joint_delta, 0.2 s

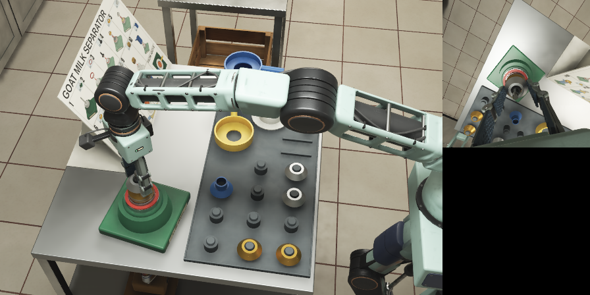R joints -9 61 -19 43 17 79 -49, 705 19 1016, -1 0 -100, 70 -71 0, 55. Torso joints 412. Base. Camera 391 713 2028, 11 -62 -78, -99 -16 -2

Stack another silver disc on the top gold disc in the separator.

R498506503519500475499495 B500500500
